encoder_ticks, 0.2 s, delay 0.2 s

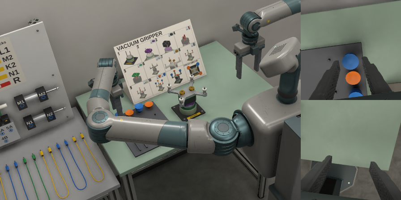R joints 117 32 -96 124 -66 85 -95, 445 -100 178, 0 0 -100, 9 -100 0, 84. L joints 101 64 -98 91 95 -92 -57, 602 488 74, 0 0 -100, 99 10 0, 50. Torso joints 618. Base. Camera -773 725 1355, 71 -21 -67, -37 -92 -11
3385,2411,958,3458,1300,3011,964,84,3199,2776,935,3084,3130,1001,1398,50,618,0,0,2048

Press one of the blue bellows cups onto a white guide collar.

3385,2411,958,3457,1300,3011,964,84,3194,2777,934,3090,3127,1007,1397,50,617,0,0,2048
